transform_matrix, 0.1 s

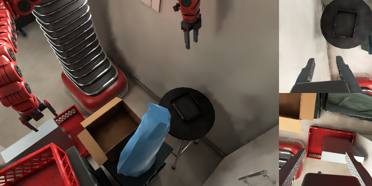R 544 -487 952, -1 0 -100, 0 -100 0, 80. L 730 197 1025, 21 11 -97, -3 -99 -12, 42. Camera 1030 -434 1729, -35 35 -87, 71 71 0
right matrix: 1.000 0.001 -0.007 0.544 0.001 -1.000 0.000 -0.487 -0.007 0.000 -1.000 0.952; gripper: 0.080
left matrix: 0.978 -0.026 0.209 0.730 -0.050 -0.992 0.112 0.197 0.204 -0.120 -0.972 1.025; gripper: 0.042

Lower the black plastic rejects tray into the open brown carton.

right matrix: 1.000 0.000 -0.011 0.525 0.000 -1.000 0.002 -0.514 -0.011 -0.002 -1.000 0.960
left matrix: 0.914 -0.076 0.398 0.772 -0.139 -0.982 0.131 0.187 0.380 -0.175 -0.908 1.001
